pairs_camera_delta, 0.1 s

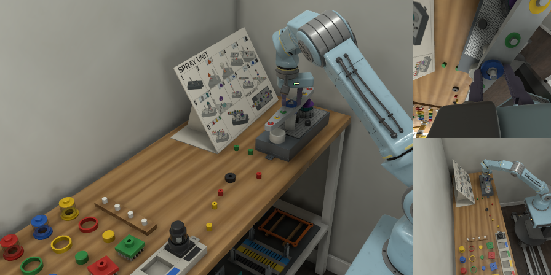R 245 -112 1406, 5 84 54, 100 -5 -1, 34. Base. Camera 807, -4 -85 -53

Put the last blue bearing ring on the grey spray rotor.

position x=+0 y=+1 z=+0 rotation rx=+0.5 ry=-0.1 rz=+0.0 grip=-4 | base forward=+0 left=+0 turn_left=+0.0
